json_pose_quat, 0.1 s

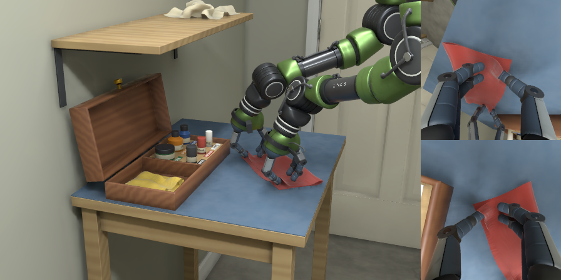R 424 -117 24, -5 -35 -94, -92 -34 18, 23, tips 0 -20 145, 12 20 146, -12 19 146. L 302 31 24, -3 -37 -93, 76 60 -26, 23, tips 0 20 146, 12 -19 147, -12 -20 147. Base. Camera 92 1270 559, 30 -90 -33, -95 -31 0
{"right": {"position": [0.424, -0.117, 0.024], "rotation": [0.160, 0.815, -0.551, 0.077], "gripper": 0.023, "thumb": [0.000, -0.020, 0.145], "index": [0.012, 0.020, 0.146], "middle": [-0.012, 0.019, 0.146]}, "left": {"position": [0.302, 0.031, 0.024], "rotation": [0.067, 0.414, 0.891, -0.176], "gripper": 0.023, "thumb": [0.000, 0.020, 0.146], "index": [0.012, -0.019, 0.147], "middle": [-0.012, -0.020, 0.147]}, "base": [0.000, 0.000, 0.000]}

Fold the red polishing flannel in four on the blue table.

{"right": {"position": [0.427, -0.115, 0.026], "gripper": 0.022, "index": [0.012, 0.019, 0.146]}, "left": {"position": [0.305, 0.033, 0.026], "gripper": 0.022, "thumb": [0.000, 0.021, 0.146]}}
